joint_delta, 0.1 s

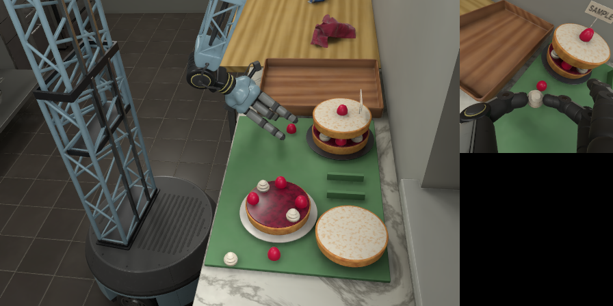R joints 20 82 1 125 -34 -66 58, 548 -8 90, 63 34 -70, 57 -81 12, 25, tips 0 -27 158, 30 103 172, 0 21 160, -30 105 172. Torso joints 908. Camera 791 -1129 955, -25 70 -67, 96 26 -8

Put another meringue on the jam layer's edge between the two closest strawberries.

R527483508506559494514485t500504498i500497502m500495498r500501499
